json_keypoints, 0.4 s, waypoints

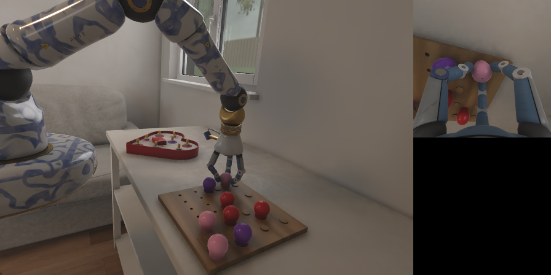R 602 -28 44, 6 6 -100, 100 -7 6, 34, tips 0 -26 146, 22 12 146, -20 12 146. Camera 287 -603 352, 36 89 -27, 93 -36 8
{"arm": {"points": [594.4, -36.2, 163.6, 574.9, -26.5, 42.6, 628.6, -30.4, 45.6], "thumb": [0.0, -26.4, 146.1], "index": [22.1, 12.3, 145.9], "middle": [-20.0, 11.9, 146.1]}}

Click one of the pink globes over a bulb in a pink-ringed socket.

{"arm": {"points": [594.5, -36.2, 173.0, 582.5, -27.1, 52.4, 621.2, -29.8, 54.6], "thumb": [0.0, -18.9, 143.6], "index": [12.9, 8.2, 142.9], "middle": [-12.1, 5.8, 143.2]}}
